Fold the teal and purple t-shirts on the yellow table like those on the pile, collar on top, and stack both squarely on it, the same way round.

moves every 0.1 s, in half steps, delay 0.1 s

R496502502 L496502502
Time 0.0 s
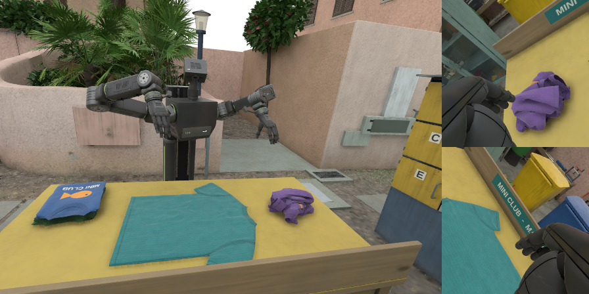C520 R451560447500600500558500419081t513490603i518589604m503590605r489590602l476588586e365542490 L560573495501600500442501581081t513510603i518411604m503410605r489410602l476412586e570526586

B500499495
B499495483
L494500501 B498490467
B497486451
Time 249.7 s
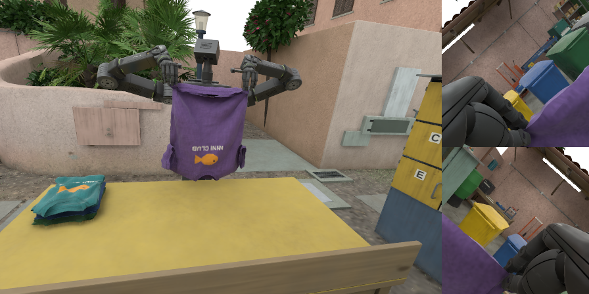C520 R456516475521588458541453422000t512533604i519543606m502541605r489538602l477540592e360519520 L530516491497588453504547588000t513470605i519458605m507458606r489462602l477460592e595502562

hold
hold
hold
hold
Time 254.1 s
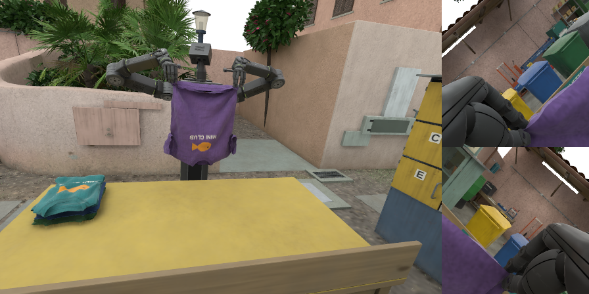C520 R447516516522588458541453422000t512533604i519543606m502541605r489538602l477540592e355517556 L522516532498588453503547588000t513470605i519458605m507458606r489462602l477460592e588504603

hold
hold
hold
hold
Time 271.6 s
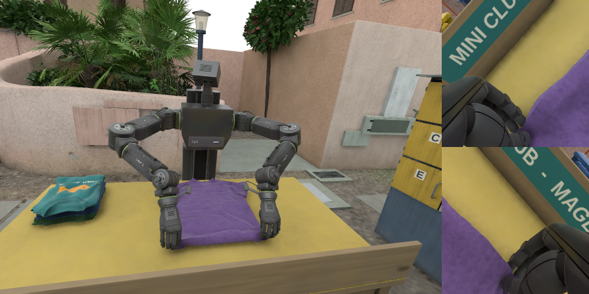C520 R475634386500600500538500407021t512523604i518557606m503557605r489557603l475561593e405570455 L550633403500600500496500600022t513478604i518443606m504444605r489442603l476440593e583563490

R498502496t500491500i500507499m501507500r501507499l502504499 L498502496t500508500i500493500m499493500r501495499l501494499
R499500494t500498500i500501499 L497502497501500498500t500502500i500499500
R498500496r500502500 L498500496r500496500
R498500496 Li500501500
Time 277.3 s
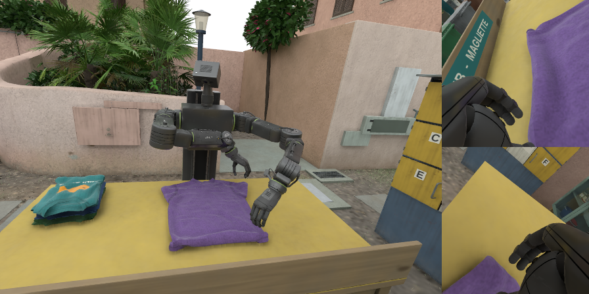C520 R536622491501600500600499494035t512515604i518563605m504563605r490564602l477565592e447565452 L545622405498600499578502563031t513482604i517439605m503439605r489438602l477437592e585569491

R502544510 L496536505
hold
hold
hold
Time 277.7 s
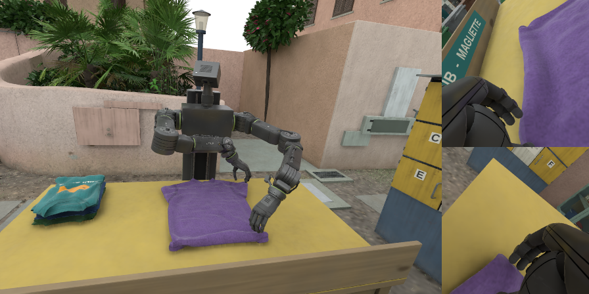C520 R537627492501600500600499496035t512515604i518563605m504563605r490564602l477565592e449569452 L545627405498600499580502560031t513482604i517439605m503439605r489438602l477437592e584572490

hold
hold
R497518503 L498516506
R497534503 L500532510
R497548503501500498500 L501546511
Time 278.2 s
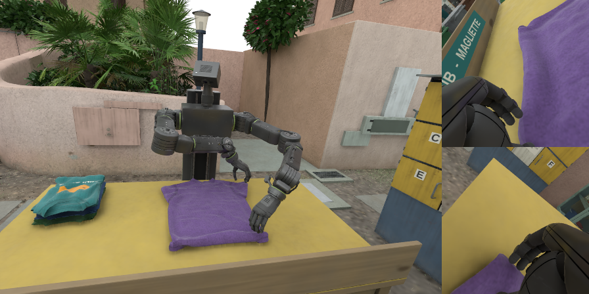C520 R537628492501600500600499496035t512515604i518563605m504563605r490564602l477565592e449571452 L545628406498600499580502560031t513482604i517439605m503439605r489438602l477437592e584573490

R497550503 L501546511498498499500
R495538503 L501536508
R495522503
hold
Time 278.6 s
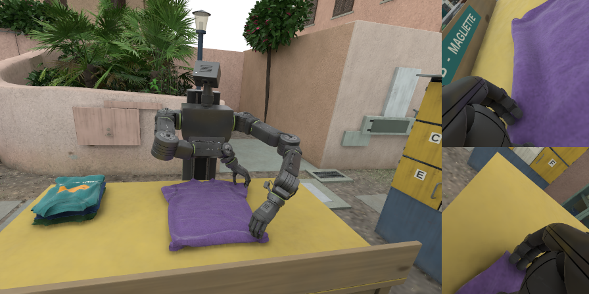C520 R537635492502600500600498496035t512515604i518563605m504563605r490564602l477565592e448576453 L546635406498600499579502561031t513482604i517439605m503439605r489438602l477437592e584576491

hold
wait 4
R497504503
R497506503 L496502505
R497508503 L496504505
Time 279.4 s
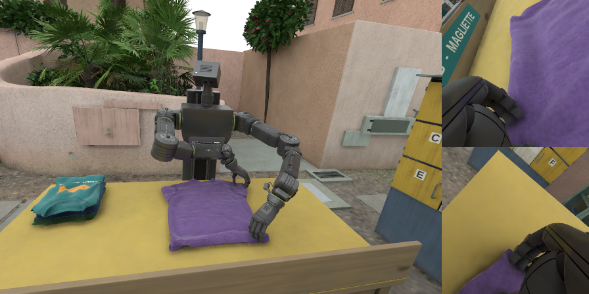C520 R537635492502600500600498496035t512515604i518563605m504563605r490564602l477565592e448576453 L546635406498600499579502561031t513482604i517439605m503439605r489438602l477437592e584576491

R497508503 L496506505
R496508502 L496506505
R495510503 L496508505
R495510503 L496508505
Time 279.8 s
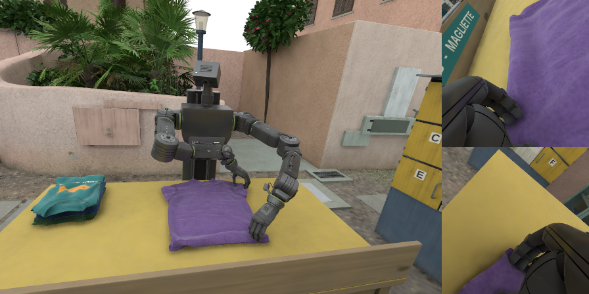C520 R537636492502600500600498496035t512515604i518563605m504563605r490564602l477565592e448577453 L546636406498600499579502561031t513482604i517439605m503439605r489438602l477437592e584577491

R496510505 L496508505
R497508503i500500501 L496508505
R497508503m500500501 L496506505501500498500t500500501m500499501
hold
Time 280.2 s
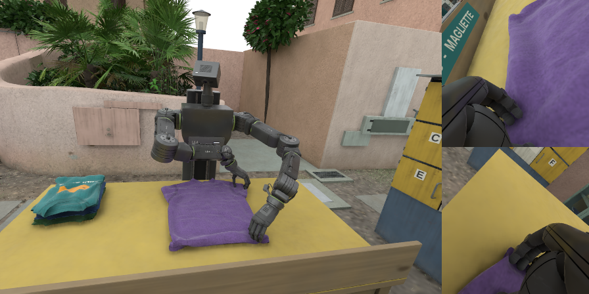C520 R537637492502600500600498496035t512515604i517563605m504563605r490564602l477565592e448577453 L546637406498600498579502561031t513483604i517439605m503439605r489438602l477437592e583577491

Ri500501500
hold
hold
R495508503t500505500i500495500m500496500r500495500l500496500 L496506505t500494500i500505500m500504501r500505500l500505500
R492508504 L493506502m500504500
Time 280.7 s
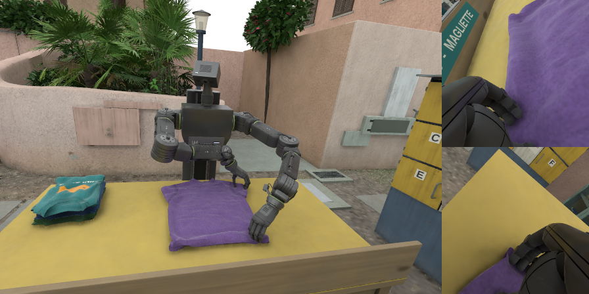C520 R537637492503600500600497496034t512516604i517562605m503562605r490563602l477564592e448578453 L546637406499600499579502561030t513482605i517440605m503440605r489439602l476438592e583577491

R489508504m500496500r500495500l500496500 L490506502t500494500i500505500m500505500r500505500l500505500
R487506503t500504500i500495500m500496500r500495500l500496500 L489506501t500494500i500505500m500505500r500505500l500505500
R486508501t500504500i500495500m500496501r500495500l500496500 L488504498t500494499i500505500m500504500r500505500l500505500
R486508501i500495500m500496501r500495500l500495500 L488504498t500493499i500505500m500504500r500505500l501505500
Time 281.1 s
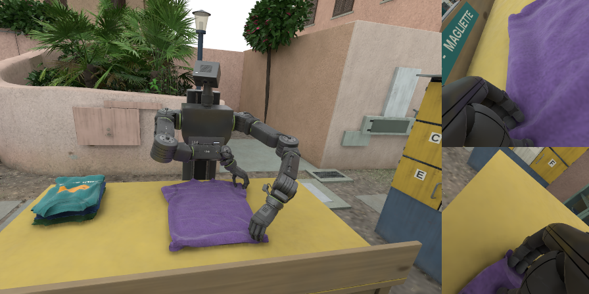C520 R536637492503600500600497496024t512521604i517558605m503558605r490557602l477560592e448578453 L545637406499600499579502561020t512477605i517445605m503445605r489445602l476444592e583577490

R486508501t500504500i500494500m500496501r500495500l500495500 L488504498t500494500i500506500m500504501r500505500l501505500
R486508501t500504500i500494500m500495500r500495500l500495500 L488504498i500505500m500504501r500505500l500505500
R486508501t500504500i500494500m500495500r500495500l500494500 L488506498t500495500i500506500m500504501r500505500l500505500
R486508501t500504500i500494500m500495500r500495500l500494500 L488506498t500493500i500506500m500504501r500505500l500505500
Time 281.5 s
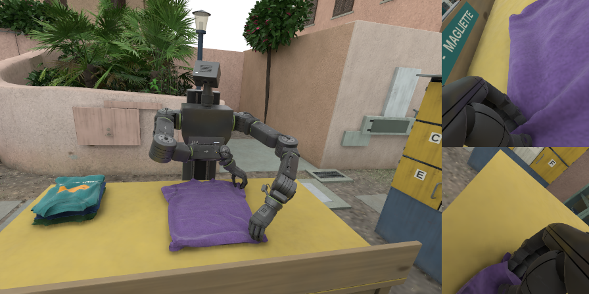C520 R535637492503600500600497496015t512525604i517552606m503553605r490551602l477554592e446578453 L544637405499600499579502561009t513473605i517452606m503451605r489451602l477450592e581577489

R486508501t500505500i500493499m500496500r500495500l500494500 L488506498t500493499i500506499m500504500r500505500l500505500
R487508503t500505500i500493499m500495500r500495500l500494500 L488506498t500492499i500506499m500504500r500505500l500505500
R487508503t500506500i500493499m500495500r500495500l500494500 L488506498t500496499i500506498m500505500r500506500l500505500
Rt500506499i500494499r500495500l500494500 Lr500506500l500505500
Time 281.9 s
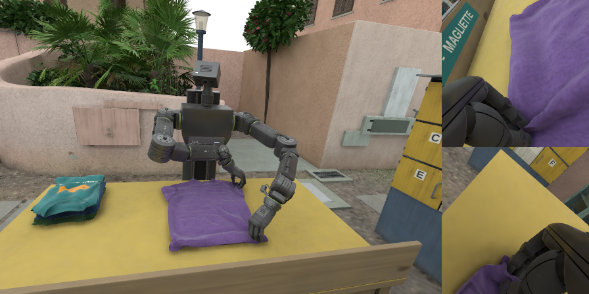C520 R533637492503600500600497496006t513528605i517546606m503548605r490545602l476545592e445578452 L543637404499600499579501561001t512471606i518457606m503457605r489458603l476457592e580578488

Rt500507499i500494499m500495500r500494500l501494500 L493504502m500504500
Rt500504499m500495500r500494500 Lt501486496m500500499
Ri500498499m500499500r500496499l501499499 Lt502475491i499509497m500502498
Rt501519493i499490496m500496498l500499499 Lt504465484i498514493m501505496
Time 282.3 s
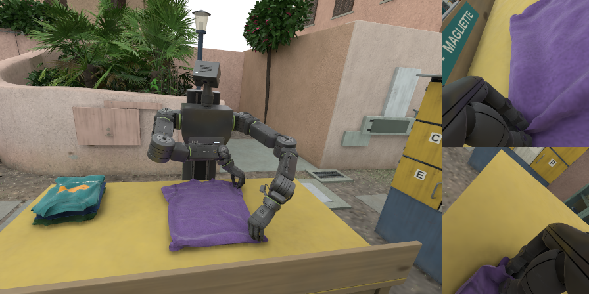C520 R533636492503600500600497496004t513527606i518543606m503545606r489540603l477540592e445578452 L542637404499600499579501561000t513470606i518458605m503459605r489462603l476460592e579578488

Rt503533485i498484493m501493496 Lt504465482i498516492m501507496
Rt505541477i498480489m501490494 Lt504466483
Rm501490495 Li498517492
L496504505
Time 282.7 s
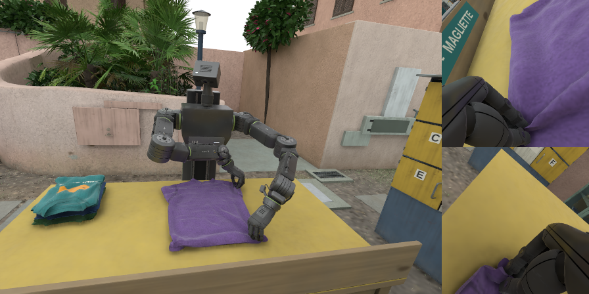C520 R533637492502600500600498496001t513530605i518543606m504544604r489540602l477539591e445578452 L542637404499600499579501561000t512469605i517457606m504459605r489462602l476460592e579578488

hold
Rt505538478
hold
R496502502 L496500505
R493488502 L496492505
R490474502 L496482505
R486460501499500502500 L495474503
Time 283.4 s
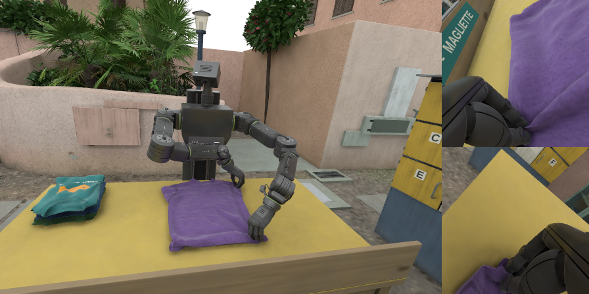C520 R532636492502600500600498496001t513531605i518544606m504544605r489540603l477539591e444576452 L542637404499600499579501561000t512468605i517456606m504458605r489462602l476460592e580577488

R479450501 L493466502
R470446499 L490464502
R461446497 L486466501500500500500
R451450493 L480470502
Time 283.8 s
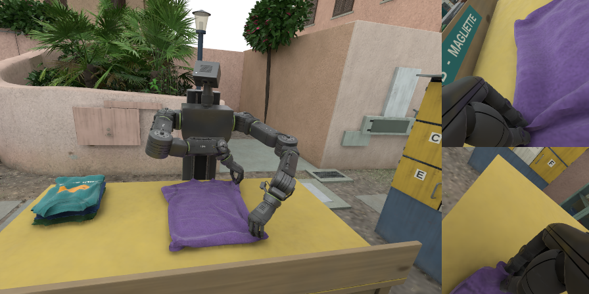C520 R530629492502600500600498496001t513531605i518544606m504544605r489540603l477539591e442572451 L542632403499600499579502561000t512468605i517456606m504458605r489462602l476460592e580575488

R442456491e455456494 L474474500
R434464489 L472478500
R429476488 L470484499
R428488490 L470490499
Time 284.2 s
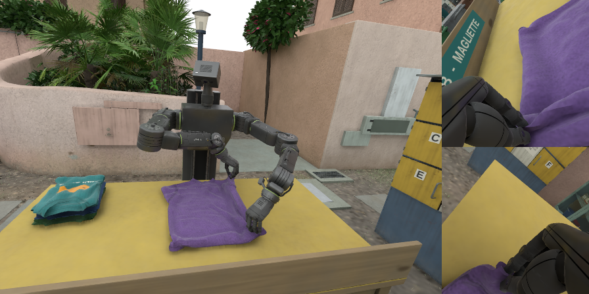C520 R521621490502600500600498496001t513531605i518544606m504544605r489540603l477539591e431564450 L538628403499600499579502561000t512468605i517456606m504458605r489462602l476460592e579573487

R431500490 L470496499
R435510491 L472500500
R442518491 L474504500
R451524493 L477508499
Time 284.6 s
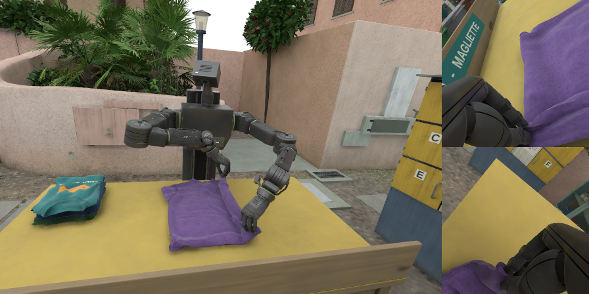C520 R511620488502600500600498496001t513531605i518544606m504544605r489540603l477539591e419564451 L534627402498600499579502561000t512468605i517456606m504458605r489462602l476460592e577573485

R463524495 L482508500
hold
hold
hold
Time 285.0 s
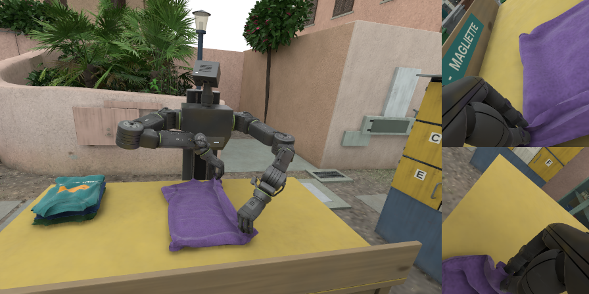C520 R506623486502600500600498496001t513531605i518544606m504544605r489540603l477539591e414566453 L532628401498600499579502561000t512468605i517456606m504458605r489462602l476460592e575573485

hold
hold
R495502503
R490506502 L495502503
R483510502 L492504504
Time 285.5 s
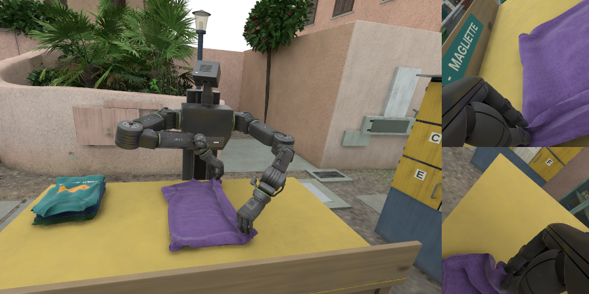C520 R505623486501600500600499496001t513531605i518544606m504544605r489540603l477539591e414566453 L532628401498600499579502561000t512468605i517456606m504458605r489462602l476460592e575573485

R474518500 L487510503
R468524497 L485514503
R467532499e483514504 L482518503
R470536499e486518504 L485520503
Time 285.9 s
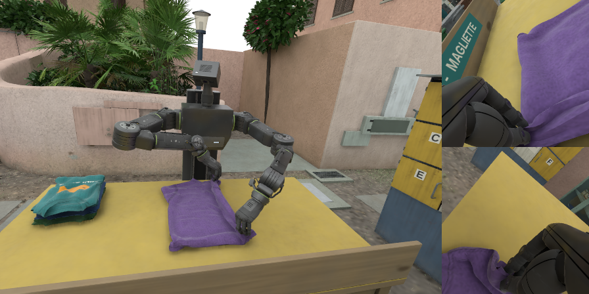C520 R501626486502600500600498496001t513531605i518544606m504544605r489540603l477539591e409568454 L530630401498600499579502561000t512468605i517456606m504458605r489462602l476460592e574574484

R474540500e493516502 L485520503
R480538499 L487518503
R484532500 L489514504
hold
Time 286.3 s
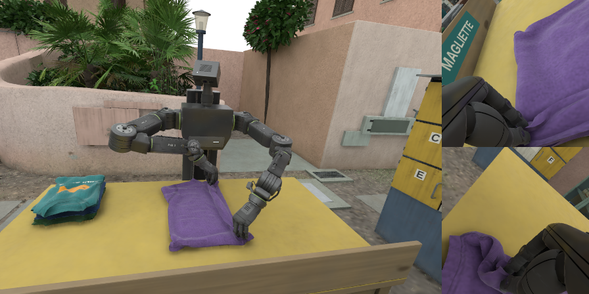C520 R499631485502600500600498496001t513531605i518544606m504544605r489540603l477539591e406571455 L528633401498600499579502561000t512468605i517456606m504458605r489462602l476460592e573576483

L496504505
hold
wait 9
R502498504 L499496504
R507494504 L503494505
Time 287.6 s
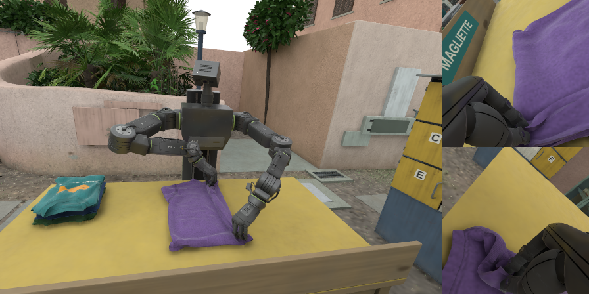C520 R498632485501600500600499496001t513531605i518544606m504544605r489540603l477539591e405572456 L528634401498600499579502561000t512468605i517456606m504458605r489462602l476460592e572576483

R516490506 L506490505
R521490507501502498500 L509492508
R524494509 L512494507e497504500
R524500509 L514498509
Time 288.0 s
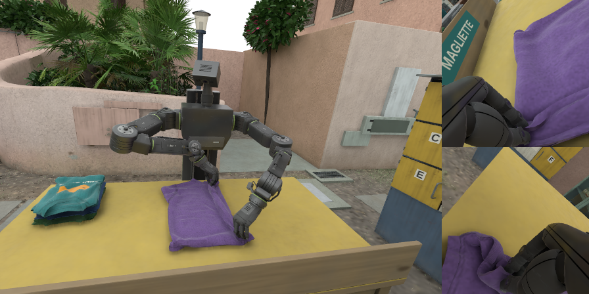C520 R501631485502600500600498495001t513531605i518544606m504544605r489540603l477539591e409572454 L529633401498600499579502561000t512468605i517456606m504458605r489462602l476460592e574576484

R522504508498500499500 L514500509
R519506508 L512502507
R512506507
L503500505
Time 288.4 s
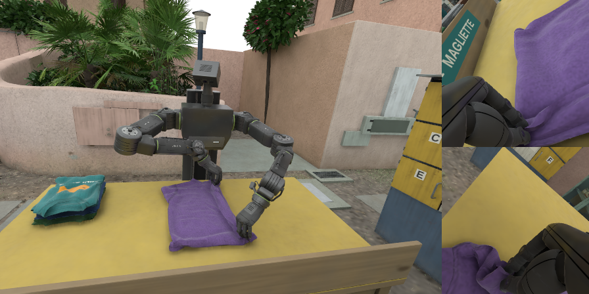C520 R505631486502600500600498495001t513531605i518544606m504544605r489540603l477539591e413573453 L532633401498600499579502561000t512468605i517456606m504458605r489462602l476460592e575575485

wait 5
R496504502
hold
hold
L497500503
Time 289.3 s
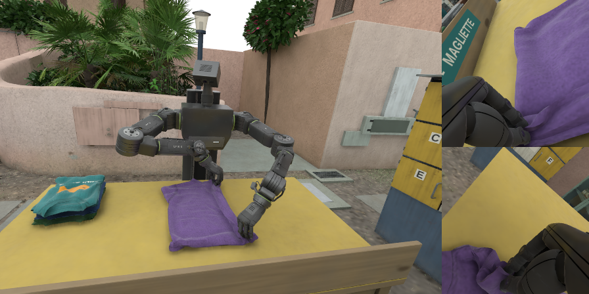C520 R505631486502600500600498495001t513531605i518544606m504544605r489540603l477539591e414573453 L532633401498600499579502561000t512468605i517456606m504458605r489462602l476460592e575575485

hold
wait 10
R499506504t505536480i498480490m500492496r500499500l500502501 L498500506t504470485i499517493m500506497r500498500l500499500
R499508504t502521491i499492496m500501499r500507501l498508502 L498500506498500499500t502484492i500505497m500497499r499490501l498493501
R501510506500500503500t500497498i500510499m500513500r500516500l498519501 L499502507t500505499i500489500m500484501r499484501l498480501
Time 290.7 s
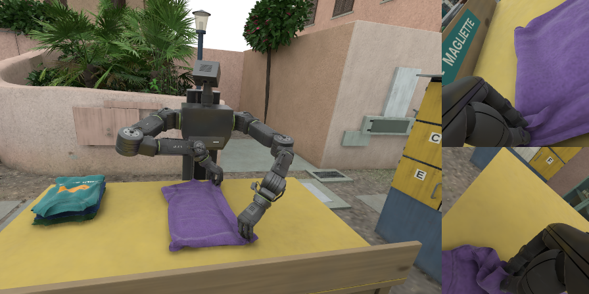C520 R505631486502600500600498495001t513531605i518544606m503544605r489541603l476541592e414574453 L533633401498600499579502561000t513468605i517456606m503458605r489461602l476460592e575575485

Rt500485499i500518499m501518500r500520499l500525500 L496502507t500516499i500482500m500480500r499477500l501476500
R497506503t500481500i500519499m501517500r501515499l502518499 L495502506t500520500i500480498m500482500r500483499
R493504502m500510501r501510499l503507499 L491500505t500515500i500486498m500490500r501490499l502492499
R487504500t500494500i500505500m500503500l501502499 L489500504t500506500i500495500r501496499l501497499
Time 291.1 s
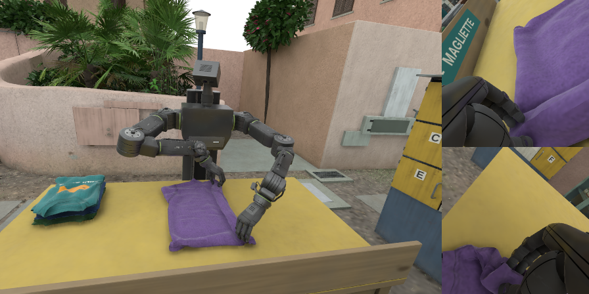C520 R506632487501600500600499495026t513521604i518559605m504561605r489559603l476563593e415574453 L533633401499600499579502561026t513479604i517442606m503440605r488440603l476438593e575576485

R484504500 L486500504t500501500
R484504500t500501500i500499500m500499500 L486500504
R484502500i500499500 L486500504t500499500i500501500
R486502501 L487498503
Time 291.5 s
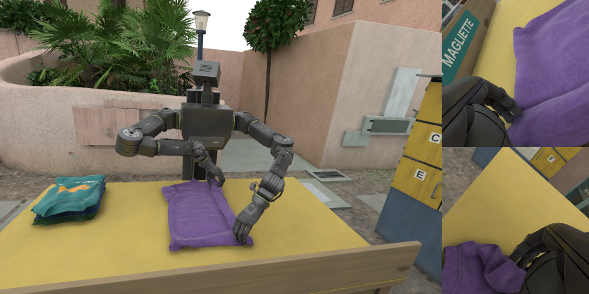C520 R504632486501600500600499495037t513515604i518564605m504564605r490564602l477565592e413574453 L531634401499600499579502561036t513485604i517436606m504436605r489437602l477435592e575576484

R486502501 L487498503
R489502501 L489498501
R490502500
L492500504
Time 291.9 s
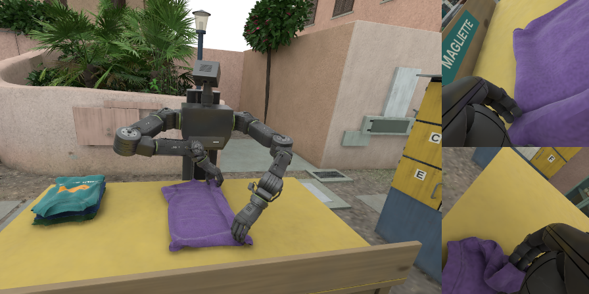C520 R502632486501600500600499495036t513515604i518564605m504563605r490564602l477565592e411573454 L530633401499600499579502561035t513485604i517437606m504436605r489437602l477435592e574576484

hold
hold
Lm500501500
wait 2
L498496506500496500500
L499492507500492500500
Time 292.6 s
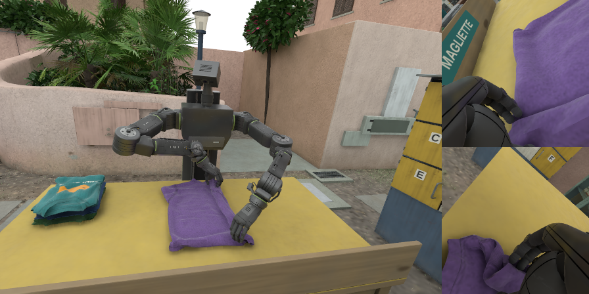C520 R502632486501600500600499495036t513515604i518564605m504563605r490564602l477565592e410573454 L529634401499600499579502561035t513485604i517437606m504437605r489436602l477435592e573576484

L501490506500488500500
L501488506500486500500
L502488504500486500500
L502488507500484500500
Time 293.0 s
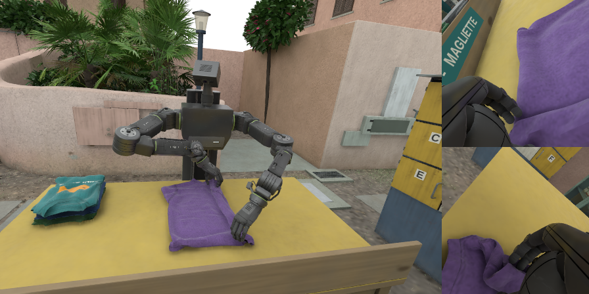C520 R502632486501600500600499495036t513515604i518564605m504563605r490564602l477565592e410573454 L530632401498600499576502565035t513485604i517437606m504437605r489436602l477435592e575574484

L502490507500484500500
L502490507500482500500
L501492506501482498500
L501494506500480500500e500494497
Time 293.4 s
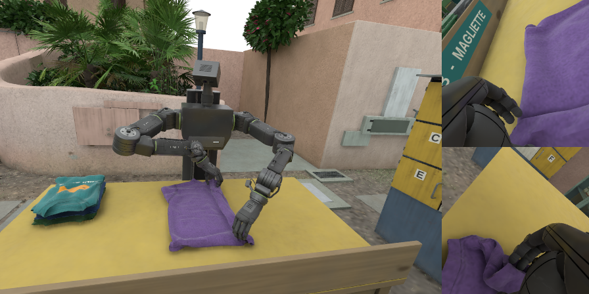C520 R502632486501600500600499495036t513515604i518564605m504563605r490564602l477565592e410573454 L530631401498600499570502571035t513485604i517437606m504437605r489436602l477435592e576573485

L501498506500480497500
L502498507498478499500
L502498507500478500500
L501496508500478500500
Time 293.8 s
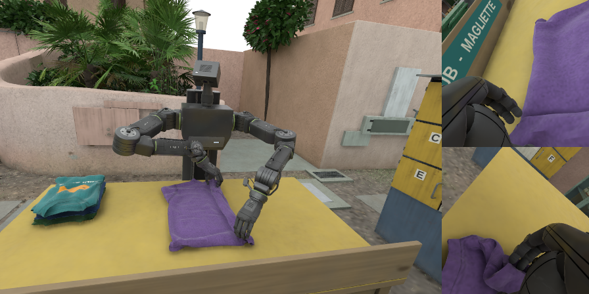C520 R502632486501600500600499495036t513515604i518564605m504563605r490564602l477565592e410573454 L531630401499600499562502578035t513485604i517437606m504437605r489436602l477435592e578569486

L499498507500478500500
L501498506500476500500
L501498506501476498500
L502500507501474498500
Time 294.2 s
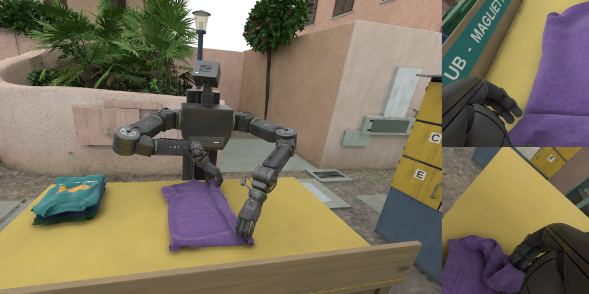C520 R502632486501600500600499495036t513515604i518564605m504563605r490564602l477565592e410573454 L532630401499600498551502586035t513485604i517437606m504437605r489436602l477435592e579566486

L501500508501474498500
L499498507498474499500
L501500506498474499500
L501500506500474500500e492500494
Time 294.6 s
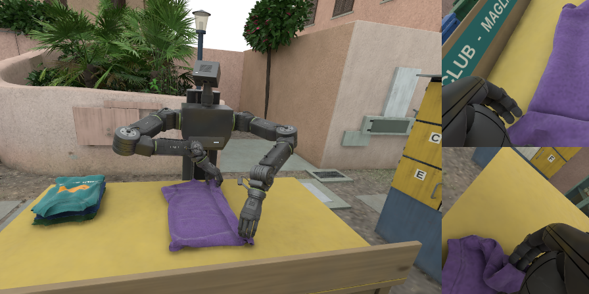C520 R502632486501600500600499495036t513515604i518564605m504563605r490564602l477565592e410573454 L533630402499600498538502592035t513485604i517437606m504437605r489436602l477435592e579564486

L501500506500474500500
L501500506500476500500
L499500507500476500500
L501502506501476498500
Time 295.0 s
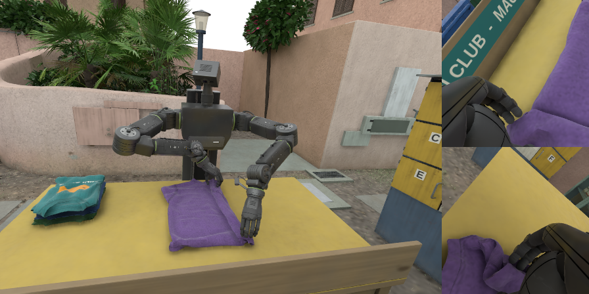C520 R502632486501600500600499495036t513515604i518564605m504563605r490564602l477565592e410573454 L534630402499600498526502596035t513485604i517437606m504437605r489436602l477435592e578562486

L501502506501474498500
L501502506501474498500
L501500506498474499500
L501502506498476499500
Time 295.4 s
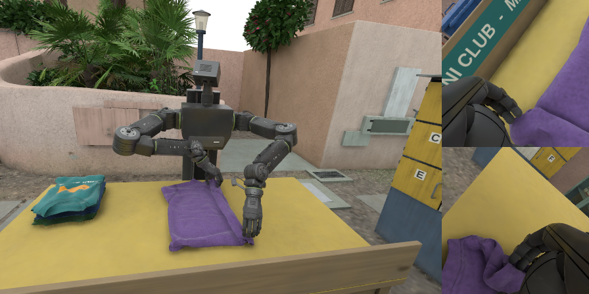C520 R502632486501600500600499495036t513515604i518564605m504563605r490564602l477565592e410573454 L534630402500600499513501599035t513485604i517437606m504437605r489436602l477435592e577562485

L501502506498476499500e491504495
L501504506500476500500
L501504506500478500500
L499504504500478500500
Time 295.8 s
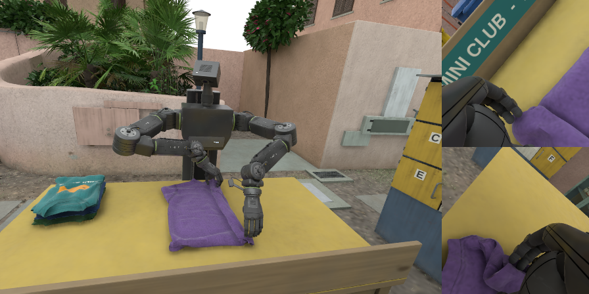C520 R502632486501600500600499495036t513515604i518564605m504563605r490564602l477565592e410573454 L535630402500600498498502600035t513485604i517437606m504437605r489436602l477435592e576561485

L499506504500478500500
L499508504500478500500
L499508504501480498500
L499508504501482498500
